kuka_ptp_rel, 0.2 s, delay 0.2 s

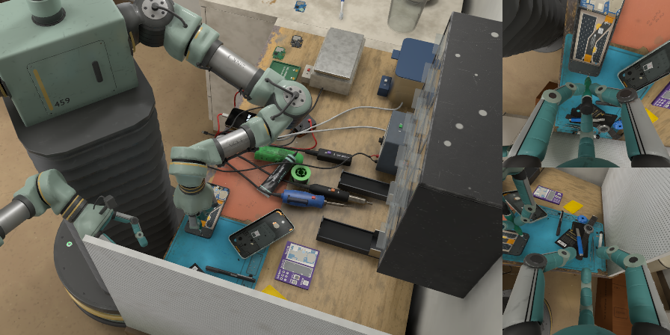R joints 78 31 -127 142 15 -94 -131, 411 -30 141, 71 50 -50, 49 -86 -15, 36, tips 0 -26 146, 23 13 147, -22 12 146. L joints 67 38 -84 126 108 -116 32, 373 142 93, 0 0 -100, 6 100 1, 6, tips 0 14 146, 9 -4 147, -8 -3 146. Torso joints 377. Base. Camera 1015 -79 1259, -50 29 -82, 48 87 1

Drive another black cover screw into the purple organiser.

R: PTP_REL {A1 0.06, A2 0.02, A3 0.03, A4 0.06, A5 0.08, A6 -0.02, A7 -0.01}
R: GRIP(35.7)
L: PTP_REL {A1 1.90, A2 -0.04, A3 -2.16, A4 -0.49, A5 -0.09, A6 1.99, A7 23.55}
L: GRIP(33.8)
